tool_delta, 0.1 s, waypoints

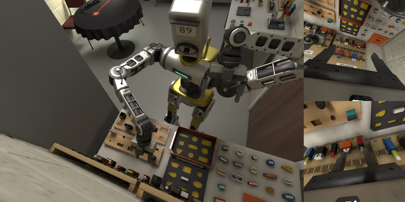R -146 771 154, -17 89 -43, 93 0 -37, 52. L 193 502 318, -15 85 -51, 96 0 -29, 110. Base. Camera 969, -11 84 53, 99 13 0

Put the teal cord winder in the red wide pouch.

R571511558501511500500 L499500500500501501500 B500500500
